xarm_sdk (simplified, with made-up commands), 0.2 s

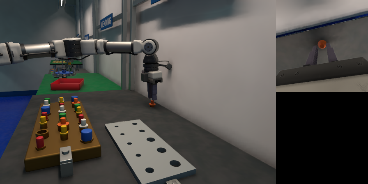R 900 -160 49, 10 -1 -100, -5 -100 1, 27. Base. Camera 473 -845 256, 44 87 -23, 89 -45 3
arm.set_servo_cartesian([900.3, -160.1, 49.1, 179.5, -5.6, -2.7])
arm.set_gripper_position(206)
base.move(0.0, 0.0, 0.0)

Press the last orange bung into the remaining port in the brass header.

arm.set_servo_cartesian([900.4, -160.1, 33.8, 179.5, -5.6, -2.7])
